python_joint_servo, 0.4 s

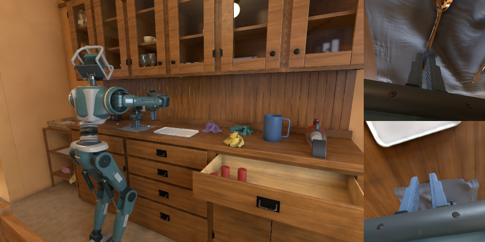R joints 84 30 -80 93 -95 97 149, 486 -117 290, 0 0 -100, -100 -4 0, 18. L joints 91 20 -105 98 89 -75 -16, 429 34 206, 0 0 -100, 100 -8 0, 8. Torso joints 437. Base. Camera -770 -1289 599, 80 56 -20, 57 -82 -3
right.servo_j([1.463, 0.532, -1.388, 1.617, -1.658, 1.699, 2.599])
right.gripper.move(0.018)
left.servo_j([1.595, 0.343, -1.830, 1.708, 1.557, -1.316, -0.283])
left.gripper.move(0.008)
torso.move(0.437)
base.move(0.000, 0.000, 0.000)

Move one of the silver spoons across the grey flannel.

left.servo_j([1.585, 0.342, -1.836, 1.703, 1.546, -1.308, -0.284])
left.gripper.move(0.006)
